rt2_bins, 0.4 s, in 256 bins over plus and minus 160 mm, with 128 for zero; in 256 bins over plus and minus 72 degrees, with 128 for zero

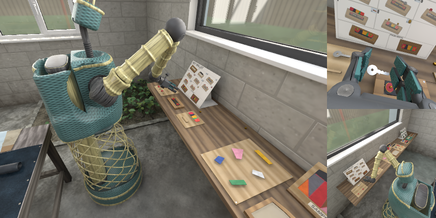R 663 -3 102, 80 -11 -59, -14 -99 -1, 55. Base. Camera 32 -1070 733, 36 74 -57, 90 -44 1

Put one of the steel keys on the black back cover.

0 111 88 123 128 127 132 135 128 128 128
